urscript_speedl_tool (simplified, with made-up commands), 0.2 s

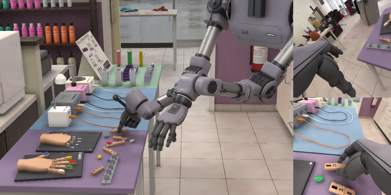R -132 712 1810, -50 87 6, 31 11 94, 5, tips 14 31 124, 21 58 126, 5 44 70, -11 40 62, -27 38 56. L 44 600 1398, -13 99 -7, 63 14 77, 96, tips 15 12 123, 26 -105 124, 5 -106 125, -16 -106 122, -40 -102 103. Base. Camera 739, -1 30 95, 100 2 0

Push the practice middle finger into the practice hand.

right: speedl(in_tool([0.059, -0.034, -0.108, 0.00, 0.00, 0.00]), a=5)
right: rq_move(255)
right: set_thumb([0.000, 0.000, 0.000])
right: set_index([0.000, 0.000, 0.000])
right: set_middle([0.000, 0.000, -0.006])
right: set_ring([0.000, 0.000, -0.007])
right: set_little([0.000, 0.000, -0.007])
left: speedl(in_tool([0.000, 0.000, 0.000, 0.00, 0.00, 0.00]), a=5)
left: rq_move(0)
left: set_thumb([0.000, 0.000, 0.000])
left: set_index([0.000, 0.000, 0.000])
left: set_middle([0.000, 0.000, 0.000])
left: set_ring([0.000, 0.000, 0.000])
left: set_little([0.000, 0.000, 0.000])
set_base([0.000, 0.000, 0.00])
